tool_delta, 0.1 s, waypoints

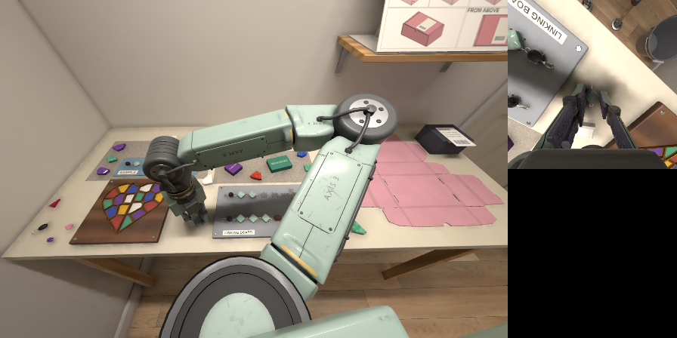R -170 489 239, 0 100 0, -78 0 -63, 23. Base. Head -11 49. Camera 1289, 0 75 66, 100 0 0

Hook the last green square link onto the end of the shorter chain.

R500500500501500502497 B500500500 E505499
